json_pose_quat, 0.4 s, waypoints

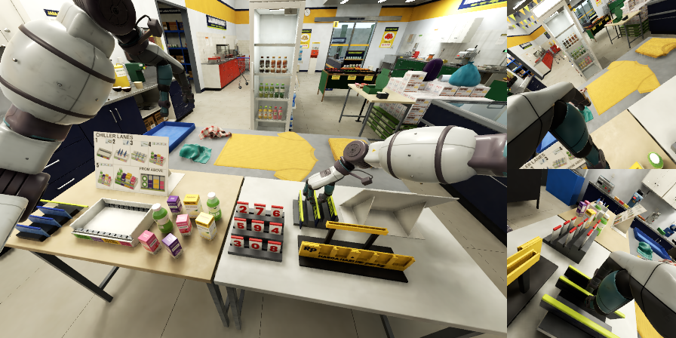R 744 -132 97, 0 -6 -100, -7 100 -6, 4, tips 21 45 154, 30 69 155, 6 70 154. L 700 381 479, 0 0 -100, -100 0 0, 119, tips 22 14 152, 30 -130 154, 6 -130 154. Base. Camera 199 19 642, 78 17 -60, 22 -98 0
{"right": {"position": [0.744, -0.132, 0.097], "rotation": [0.000, -0.037, 0.999, -0.030], "gripper": 0.004, "thumb": [0.021, 0.045, 0.154], "index": [0.030, 0.069, 0.155], "middle": [0.006, 0.070, 0.154]}, "left": {"position": [0.700, 0.381, 0.479], "rotation": [0.001, 0.707, -0.707, 0.002], "gripper": 0.119, "thumb": [0.022, 0.014, 0.152], "index": [0.030, -0.130, 0.154], "middle": [0.006, -0.130, 0.154]}, "base": [0.000, 0.000, 0.000]}

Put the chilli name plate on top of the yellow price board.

{"right": {"position": [0.745, -0.132, 0.138], "rotation": [0.001, -0.067, 0.997, -0.030], "gripper": 0.000, "thumb": [0.023, 0.063, 0.147], "index": [0.029, 0.055, 0.151], "middle": [0.006, 0.064, 0.152]}}
